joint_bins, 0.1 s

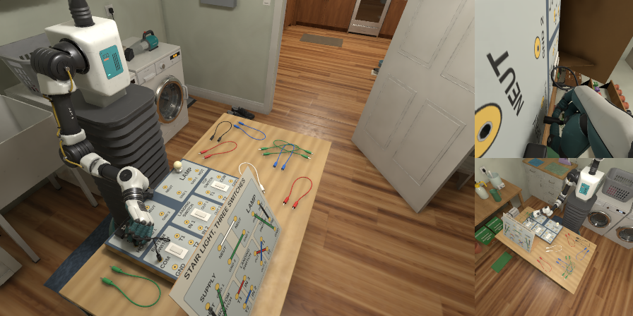R joints -1 13 91 -51 -50 12, 453 -451 55, 6 -84 -55, 99 -4 16, 1, tips 14 35 106, 19 56 108, 6 45 63, -10 43 56, -22 42 51. Torso joints 445. Base. Camera 913 -711 830, -29 68 -67, 91 41 3

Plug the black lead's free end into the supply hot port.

128 128 128 128 128 128 0 128 119 131 126 138 131 128 130 130 128 129 130 129 126 131 128 128 128 128
